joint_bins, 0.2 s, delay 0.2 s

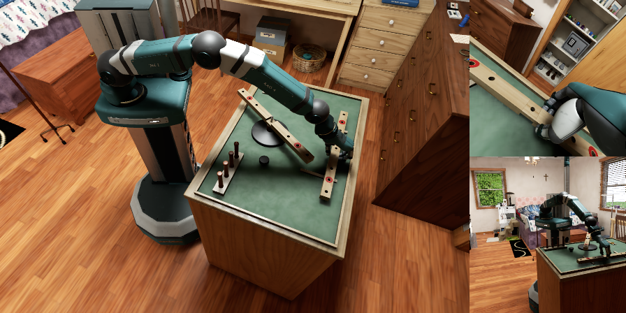R joints -77 66 55 22 12, 211 749 36, -12 3 -99, 38 93 -1, 24, tips 15 26 124, 24 65 125, 7 65 125. Torso joints 650. Base. Camera 781 401 767, -61 -2 -79, -2 100 -1

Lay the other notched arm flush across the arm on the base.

128 118 128 138 128 24 128 128 128 128 128 128 128 128 128 128 128 128 128
